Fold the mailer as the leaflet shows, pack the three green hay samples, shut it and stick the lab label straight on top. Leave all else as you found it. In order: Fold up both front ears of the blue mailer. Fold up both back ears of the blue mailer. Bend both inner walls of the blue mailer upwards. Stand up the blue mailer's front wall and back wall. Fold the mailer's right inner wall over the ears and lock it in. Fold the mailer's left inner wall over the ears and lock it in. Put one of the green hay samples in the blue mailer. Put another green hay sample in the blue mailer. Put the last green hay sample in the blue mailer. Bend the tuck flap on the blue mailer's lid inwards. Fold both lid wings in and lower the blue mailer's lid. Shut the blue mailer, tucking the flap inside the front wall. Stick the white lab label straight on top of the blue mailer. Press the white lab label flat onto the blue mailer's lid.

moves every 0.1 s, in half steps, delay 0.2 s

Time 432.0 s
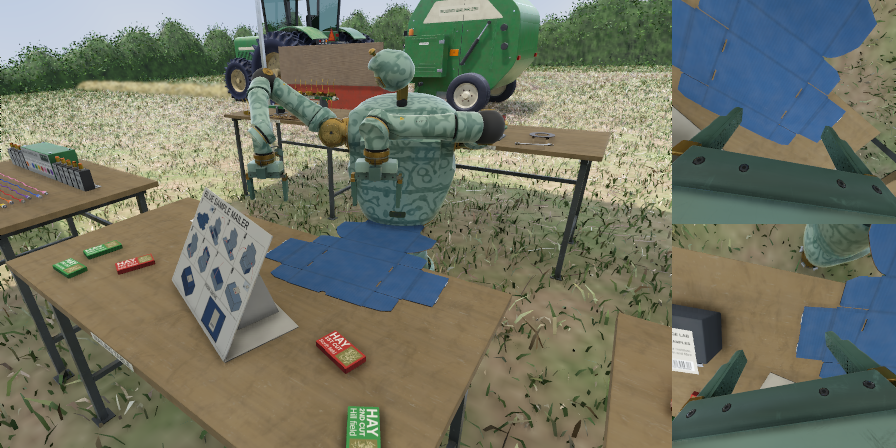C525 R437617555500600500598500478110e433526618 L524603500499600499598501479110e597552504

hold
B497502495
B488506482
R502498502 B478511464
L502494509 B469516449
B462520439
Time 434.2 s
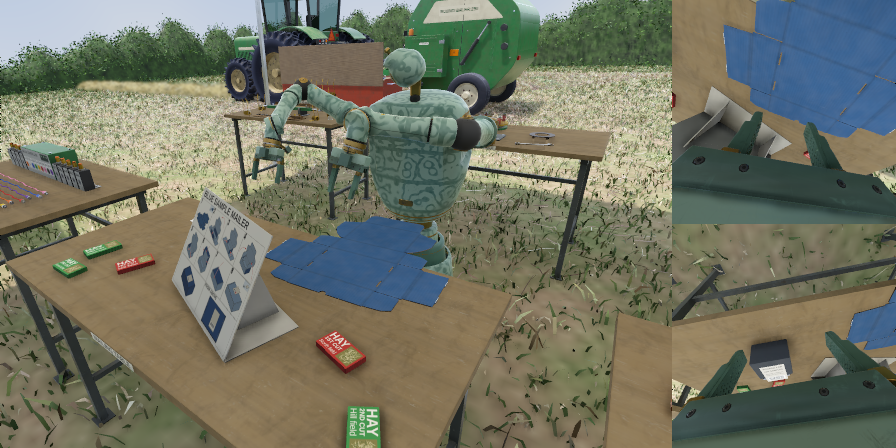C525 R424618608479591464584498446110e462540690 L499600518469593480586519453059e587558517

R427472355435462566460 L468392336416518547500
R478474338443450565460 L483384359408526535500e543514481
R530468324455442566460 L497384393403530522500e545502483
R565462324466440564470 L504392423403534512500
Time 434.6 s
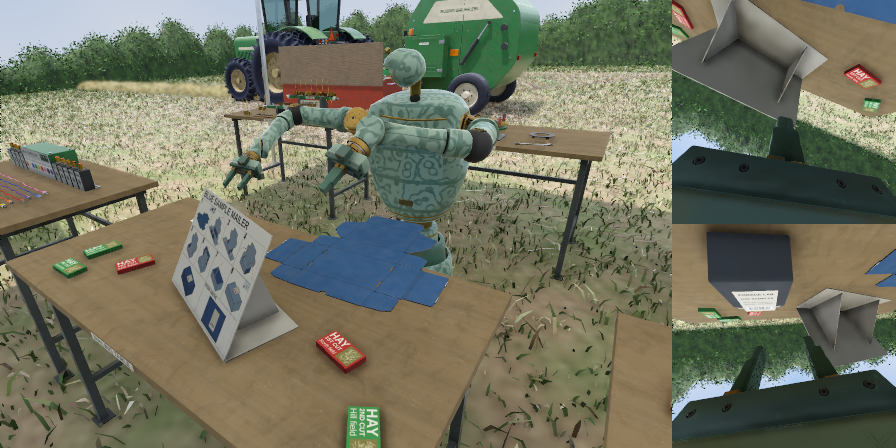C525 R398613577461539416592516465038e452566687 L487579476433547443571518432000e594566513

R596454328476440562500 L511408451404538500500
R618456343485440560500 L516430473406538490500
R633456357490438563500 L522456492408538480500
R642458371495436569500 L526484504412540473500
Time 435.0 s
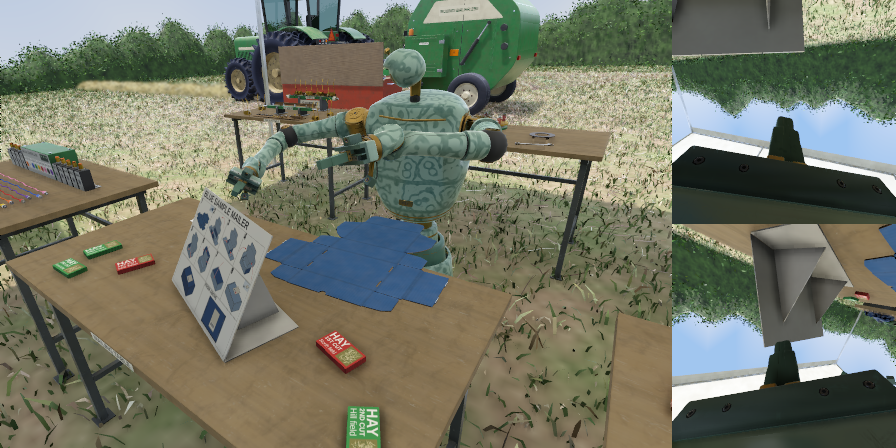C525 R414606541493507400585552498000e445585664 L488558461416504445551467420000e603565510

R642462390500438574500 L537514510418542464500
R634470408504438577500 L546540512424544455500
R618492437512440578500 L544564526427548448500
R595518467518442578500 L537582539434550445500
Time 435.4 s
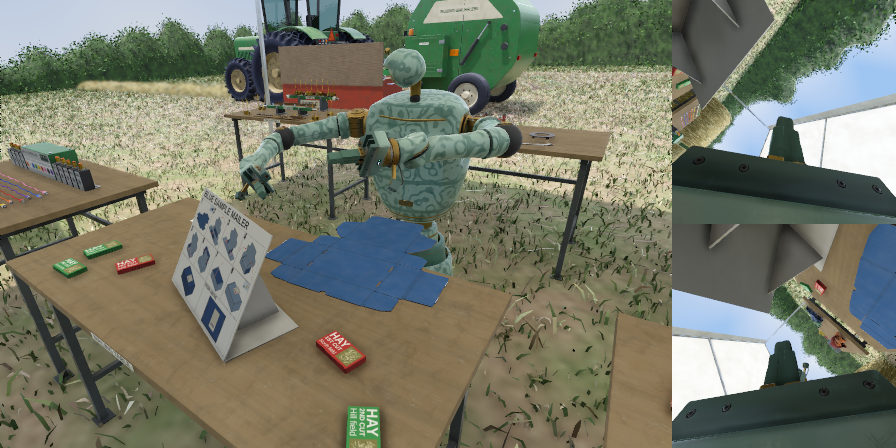C525 R443598514535512407542587527000e443582638 L494557462404499473515415449000e612562508

R568544496525442575500 L532596552439554442500
R548560516533444575500 L533604556444556439500
R520562529539450576500 L550612545449556434500
R492552537543454577500 L571614532454554429500
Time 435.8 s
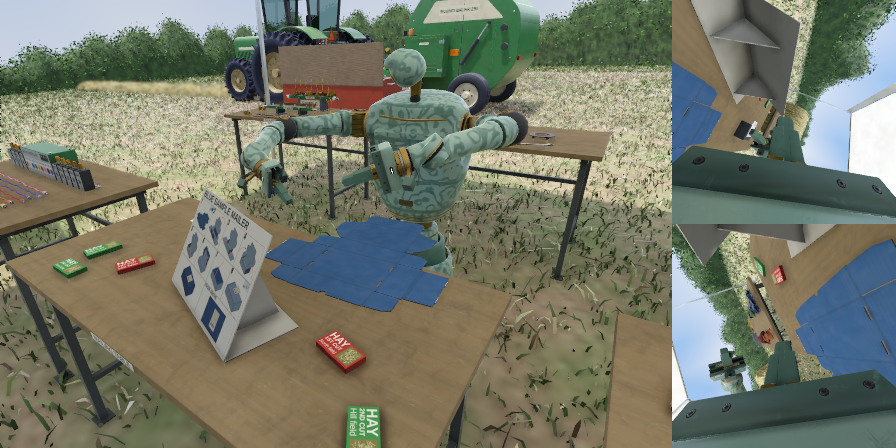C525 R461602508554544428483589542000e448569617 L501573469404528499472404491000e614554509

R466534542549460578500 L593608514460550422500e464476517
R448516540551470578500 L609600499463544416500e464486515
R436494531544488571500e554458448 L622592485468536411500e461502512
R432484522534504561500e539482461 L622578473470524412500e461512508
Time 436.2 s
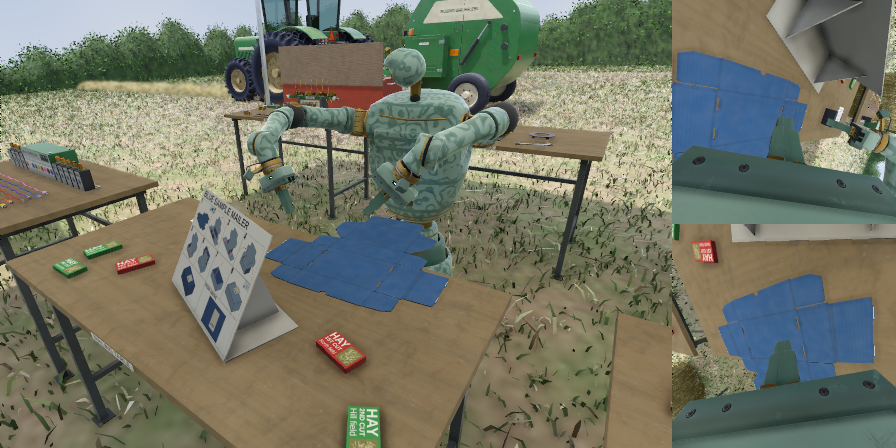C525 R461613515535587466426548547000e458555604 L515597476435574514435435539000e608548512

R452486512519508537500e523494478 L600536444469498436500e485508501
R485494505507504514500 L576496424469478465500e504500501
L544486446479480485500e504500499
L515494479
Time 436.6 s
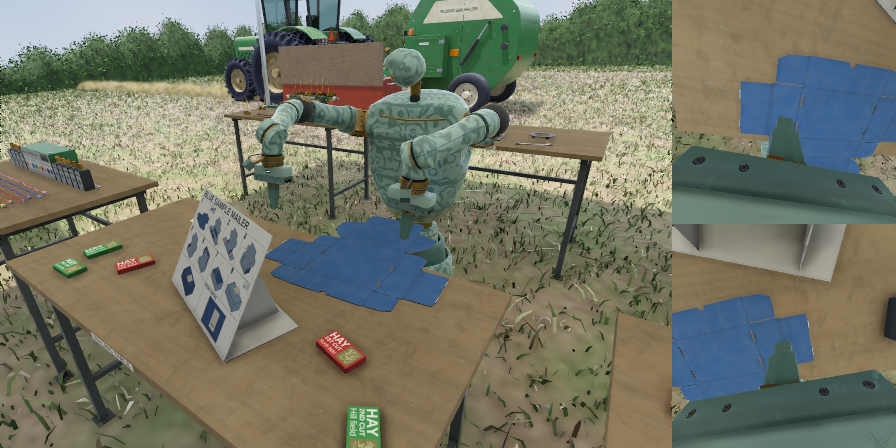C525 R448611520495599491414501552000e467549596 L541612467490599498418493557000e603549513

L498500498498498500500
L498498502
hold
hold
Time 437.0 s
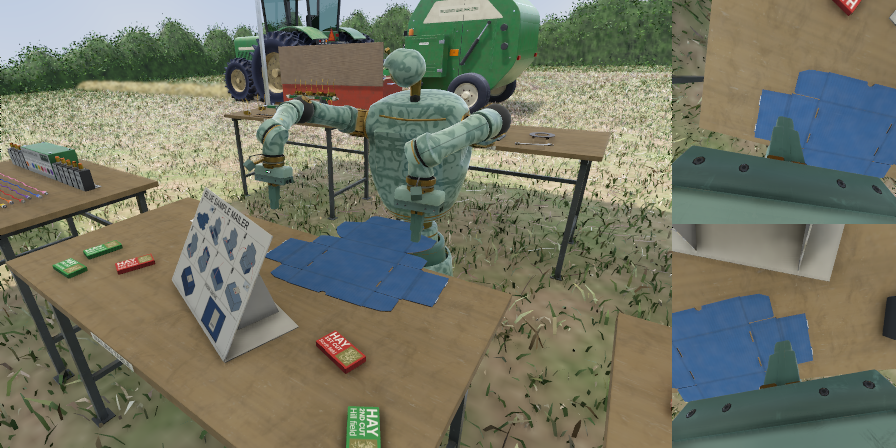C525 R448611520495599491414500552000e467549595 L545611462495599491414500552000e604549513

hold
R502498502 L499498504
hold
hold
hold
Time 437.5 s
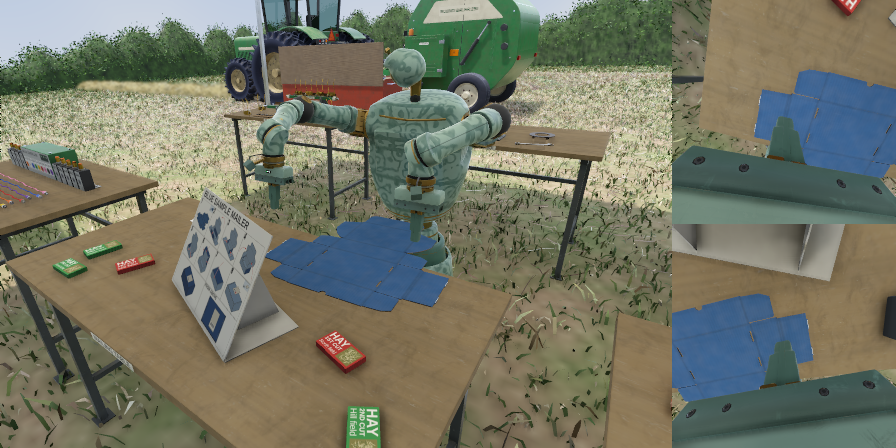C525 R448611520495599491414500552000e467549595 L545611462495599491414500552000e604549513

R500500500 L500500500
R500512500e494514501 L500512500e499512494
R500530500e484530501 L500530500e507532487
R500548498e479544502 L500548498502500498500e508546481
R500548498e477544501 L500548498e510546482
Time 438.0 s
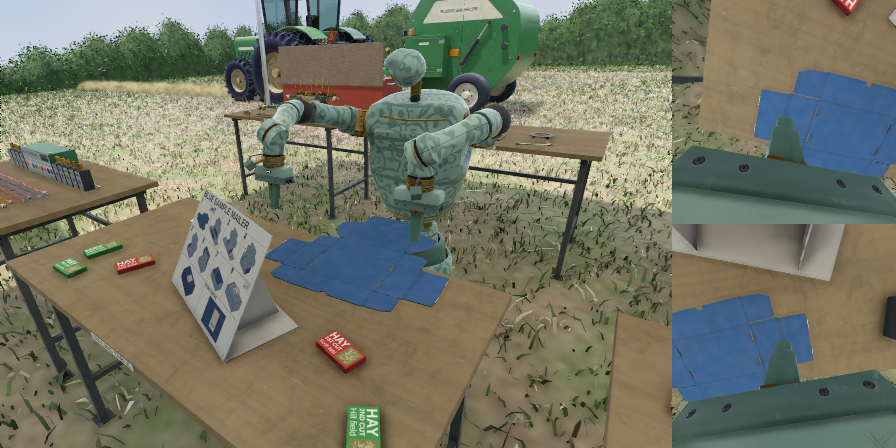C525 R449612520495599491414500552000e466550595 L545612462494599491414500552000e604550512

R500538500e479540502 L500540500e512540482
R502530502500500500500e479534504 L500530502e514534483
R502534502e477540503 L502532502e516538481
R502530502e474540507 L502530502e519540479
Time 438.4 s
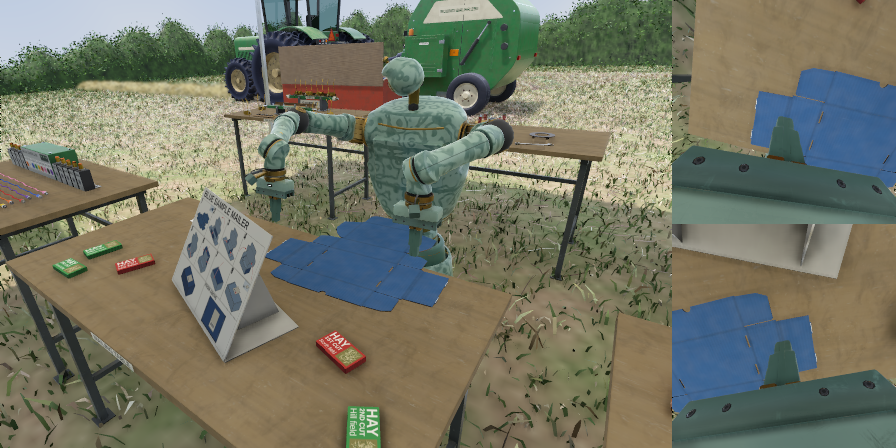C525 R448622519495600491414500552000e462559596 L545622462495600492414500552000e606560508

R502514502e478530508 L502514502498500502500e517530485
R503496503498500502500 L501498504e514514493
hold
hold
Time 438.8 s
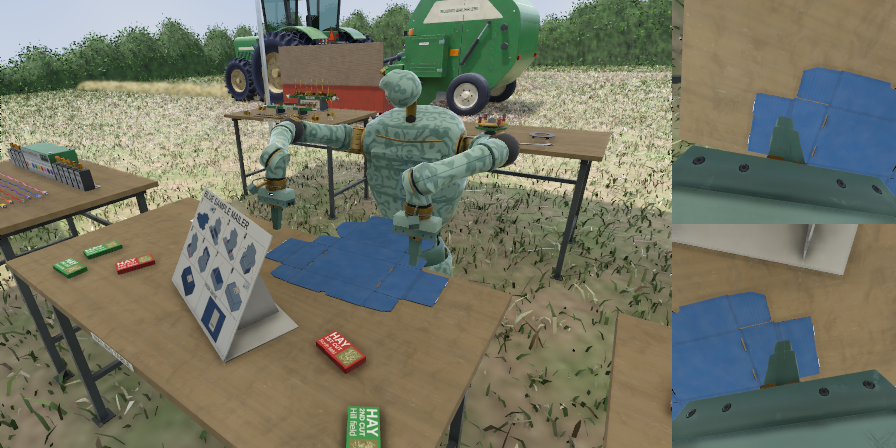C525 R448628520495600492414500552000e457567597 L545628462495599491414500552000e610567505

hold
hold
R490538481 L487536483
R480578459 L473574465
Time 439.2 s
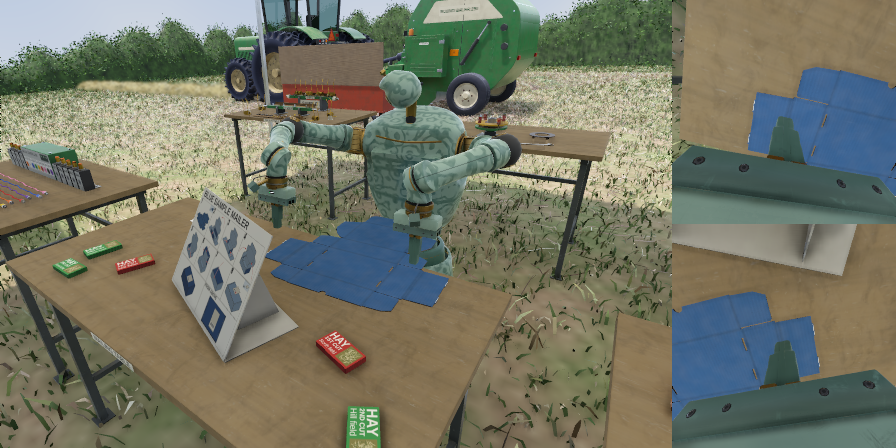C525 R449627520494599491414500552000e456567597 L545627462494599491414500552000e610568504

R477602446502498498500 L464598457502500498500
R478596450 L468594460
R488578471 L480574477
R496562489 L493558492
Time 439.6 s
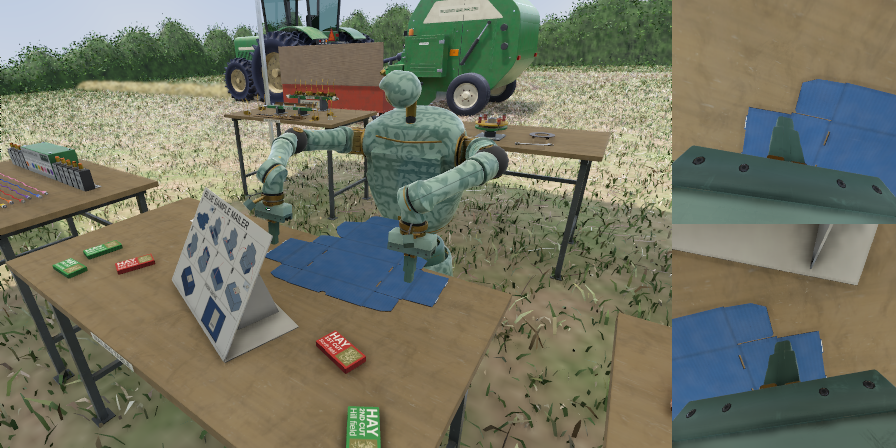C525 R445641513495600492414500551000e461577588 L540640456495600492414500552000e600577504

R499544496 L498542500
R500532498 L500532502
R500516500 L500516502
hold
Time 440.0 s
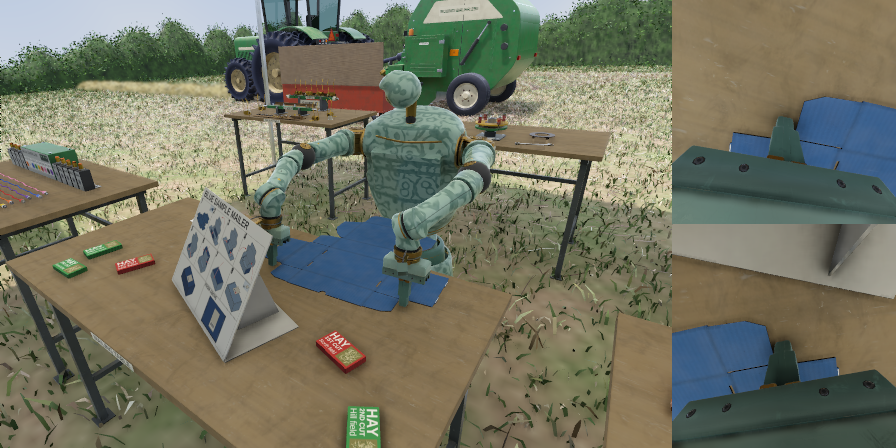C525 R444654509495600492414500551000e467588582 L538653453495600492414500551000e593587506

hold
R506510499 L495510505500500498500
R511508496502500500500 L488508508
R516506493502500500500 L481506510500500498500
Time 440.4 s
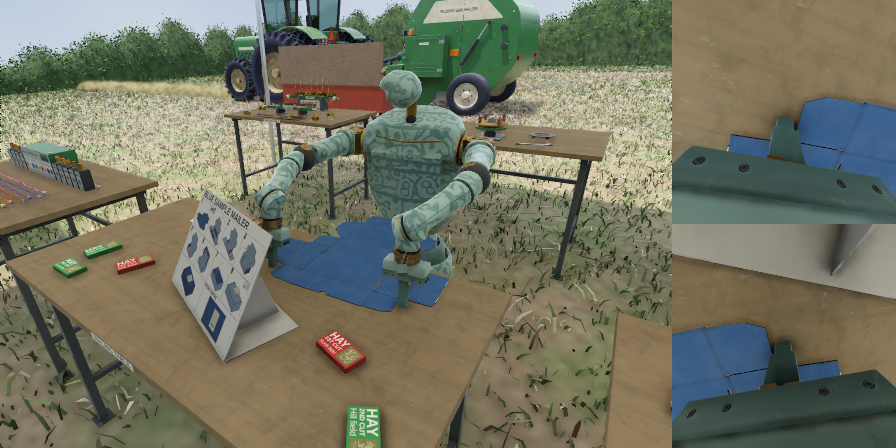C525 R444656509495599491414500551000e467589582 L538654453495599491414500551000e593588506

R521504490502500500500 L479504512
L484502507500500500500
hold
R507496497500500502500 L493494503498500500500
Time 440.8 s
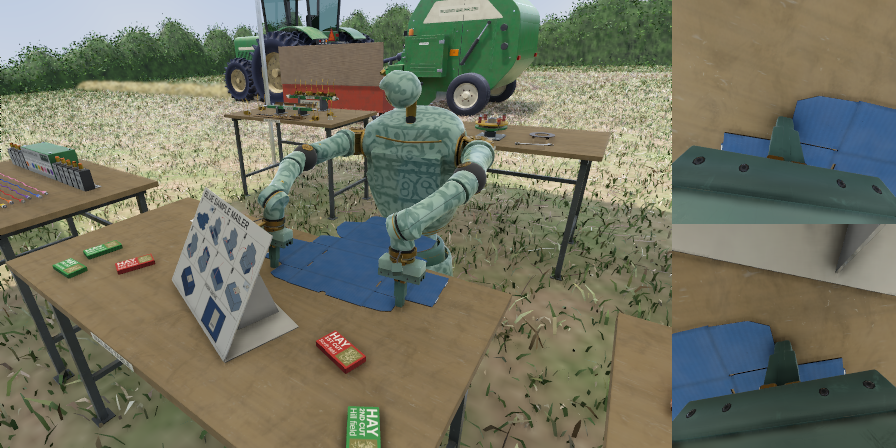C525 R446656508493599493414498551000e468588581 L535654454497600491414502551000e590588507

R507488495503500505500 L493486503497500497500
R509476496505498507500 L491476504495500495500
R513468497505498507500 L490468508495500493500
R515466495505500507500 L487464512496502491500
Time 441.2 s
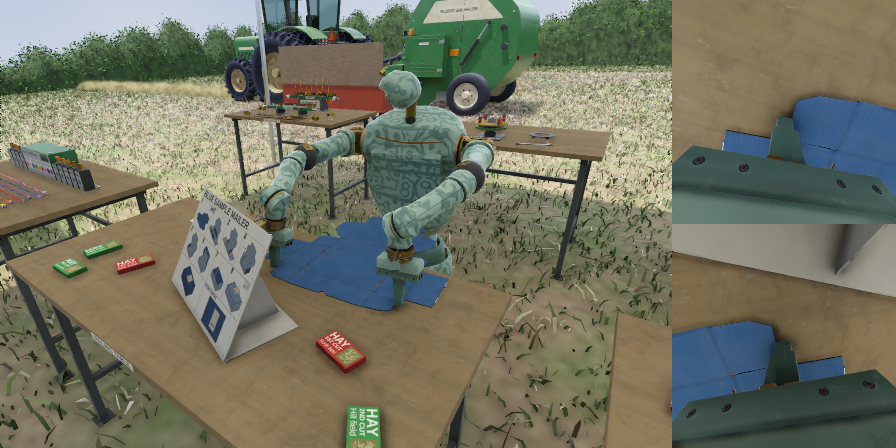C525 R445655507490599495415494552000e469587580 L535653454500599489414506551000e590587507

R514470493505500507500 L488468510495502493500
R495488503498500498500 L504490499501500504500
R478510516491500484500 L523512487509500516500
R476534515490500481500 L525534487511500517500
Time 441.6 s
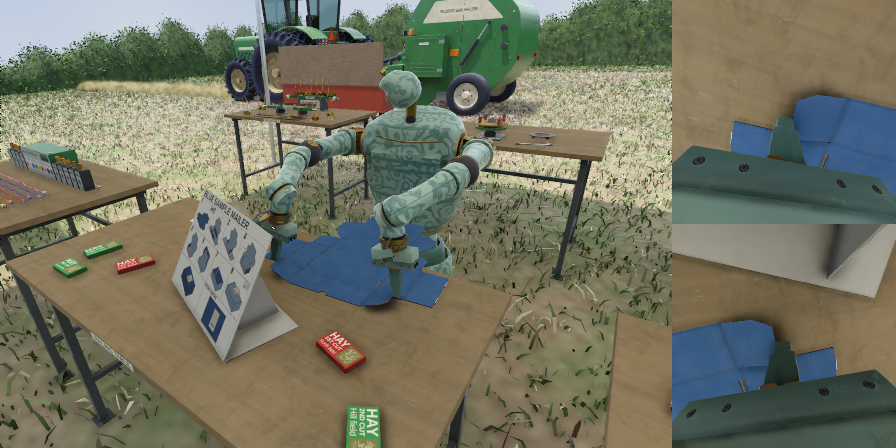C525 R447649507484599498415487551000e472584578 L534647455506599485415513551000e586583509

R490542506490500488500 L511542496510500512500
R504532499493500492500 L497532503505500507500
R511510494 L488510508501500504500
R516500491 L485498511
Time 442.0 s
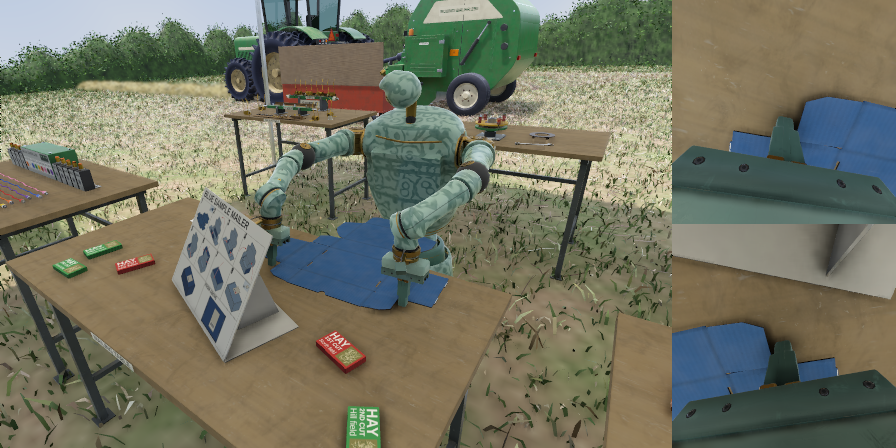C525 R443656509494600492414499551000e467587582 L537654453496600492414500551000e592587506

R516498491498500498500 L486498509502500502500
R514492493494500490500 L490492506506500510500
R511486494490500481500 L490484508512500519500
R513480495487498477500 L490480510515500524500
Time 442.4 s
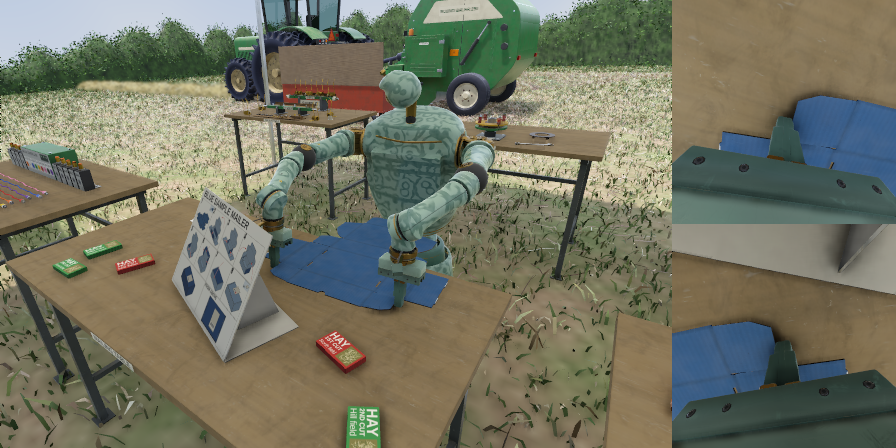C525 R446656508497599490414502552000e467588582 L535654454493599492414498551000e591588506

R515482495485498476500 L488482510515500524500
R518482494485498474500 L485484511515500524500
R518482492487498475500 L483482513515500524500
R525478487488498481500 L478478516512500519500
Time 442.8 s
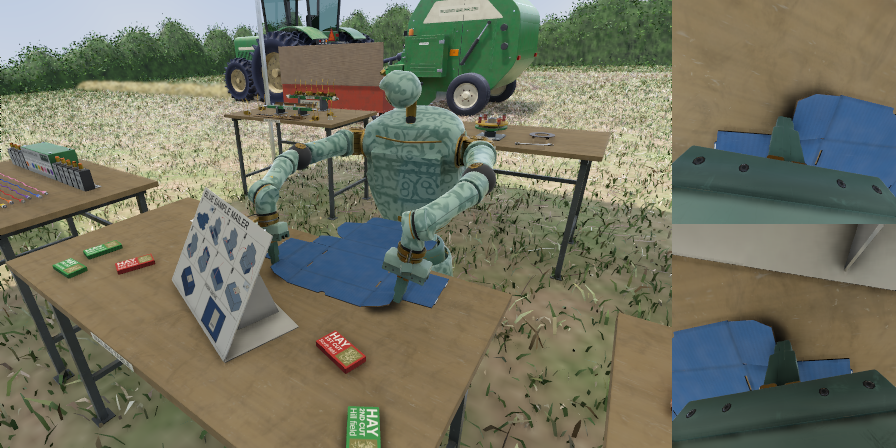C525 R447652507512597481416520551000e463588585 L534650455478598502416480550000e596588505

R532472482488500487500 L469472520507500516500
R551468472489502496500 L451468530497498512500
R559472466489502504500 L443472535490496508500
R553478473493502515500 L450478532484496501500
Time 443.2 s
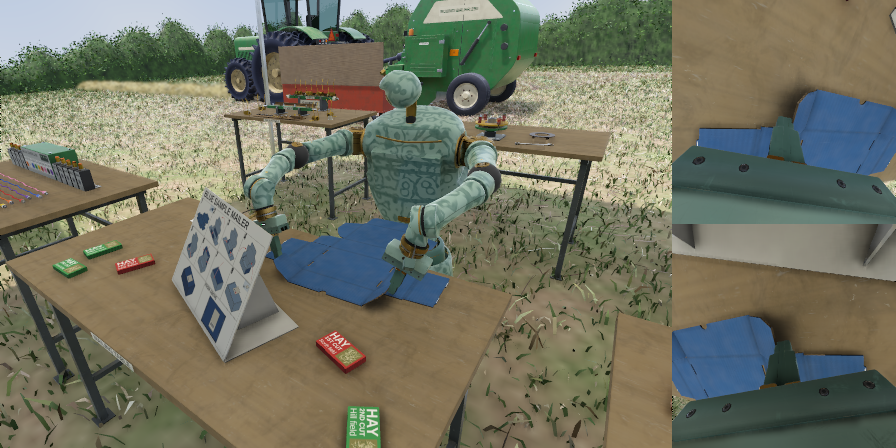C525 R451647504523593473420534549000e460588588 L529645458466594507419467548000e599588504

R541492480499504522500 L462492526481496492500
R530502482503502525500 L469502522481498486500
R529508482507502524500 L474506517481498484500
R526510485509502524500 L476510517481500482500
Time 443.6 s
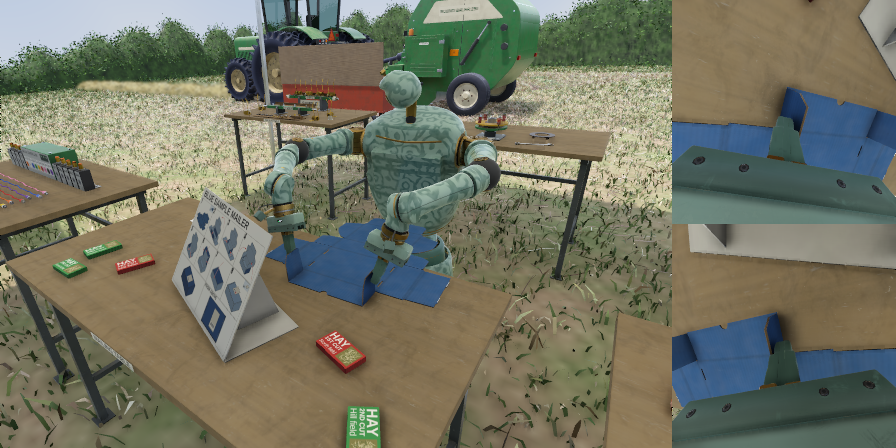C525 R462644498510595469417525550000e461583587 L519642464468595495417475550000e599584504

R526512485511500523500 L474512517484500478500
R526520485512500521500 L473520519488500481500
R528528484509500516500 L471526518491500484500
R523532487506500510500 L481532514494500490500
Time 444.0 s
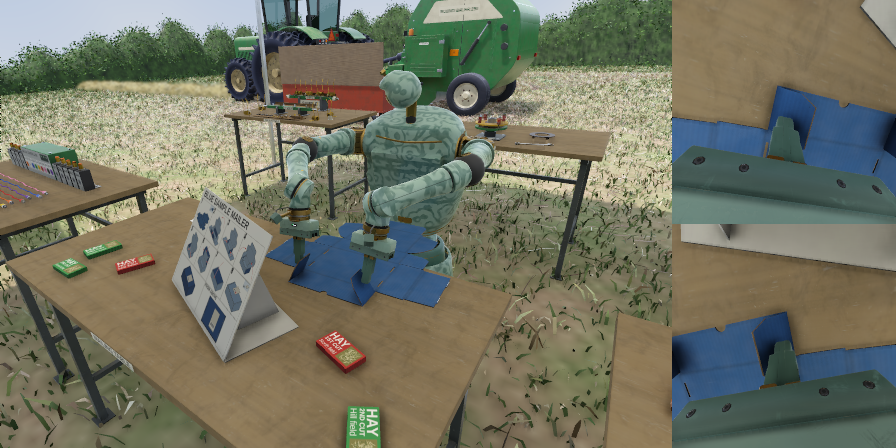C525 R467646495494597476414507551000e469581581 L513644467482597483414493551000e589581508

R516534491 L485534511
R509530496 L492530507
R506526499 L495526505
R504516499 L497516503
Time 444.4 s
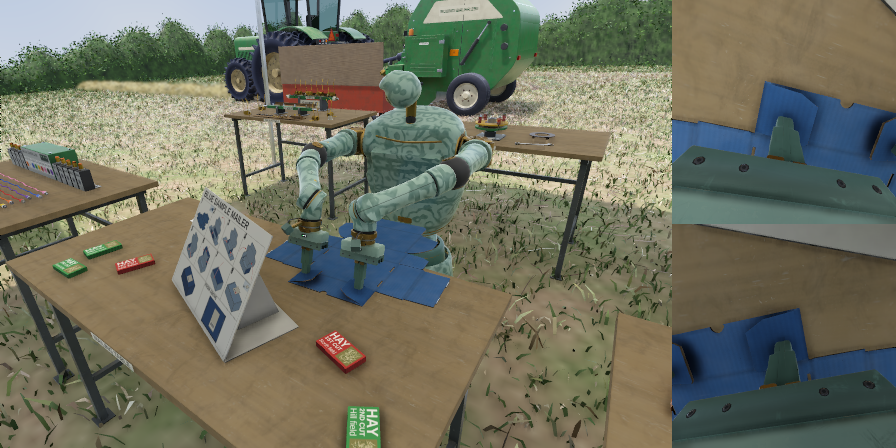C525 R472653492488597480414500551000e477585575 L509651470488597480414500551000e580585512

R504510499 L497510503
R502472498 L498474502
R504430501 L497430503
R503400513502500498500 L508400510502500498500
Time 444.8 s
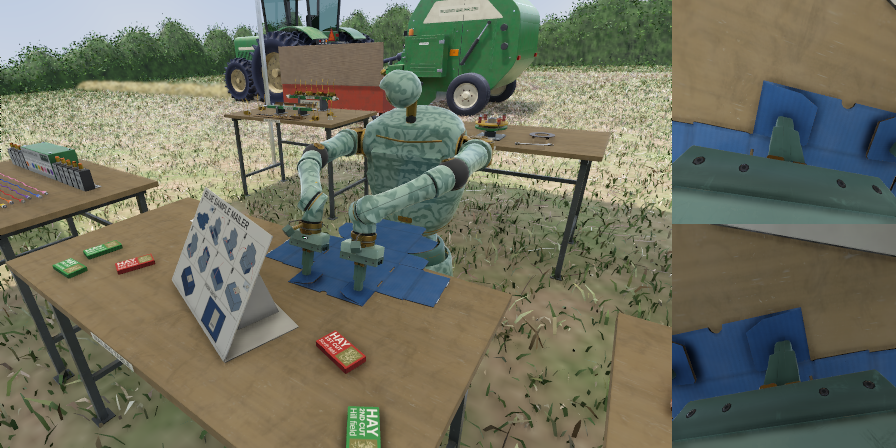C525 R472654492487597480414499551000e478586574 L509652470488597479414500551000e580586512

R509406533507500495500 L522406521507500495500
R514440556517500489500 L541440536519500490500
R520472578526500483500 L557470549526500485500
R519492592526500485500 L571490558526500485500
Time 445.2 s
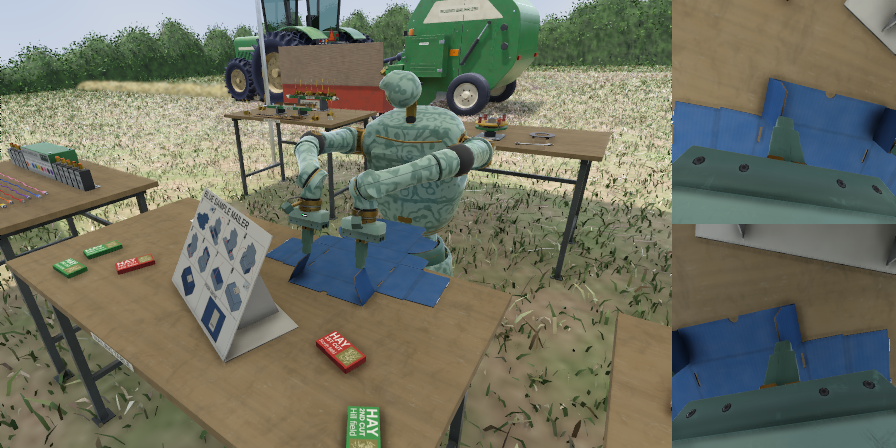C525 R473635496490598483414500551000e476575577 L512634473490598483414500551000e582575512

R513504601521500488500 L581502559521500486500
R504518605512500492500 L589516552514500493500
R496530604 L593528545
R494534603 L595532541502500498500
